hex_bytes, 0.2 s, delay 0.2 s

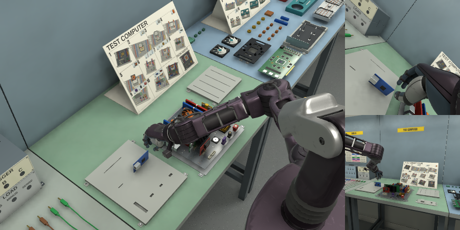R -63 944 769, -15 98 11, -78 -19 60, 14, tips 13 27 104, 20 52 106, 5 53 106, -8 34 55, -18 32 49. Base. Camera 1043, 0 72 70, 100 0 0

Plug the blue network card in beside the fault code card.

83A81A86C800800800D3A800800800800800800800800800800800800800800800800800800
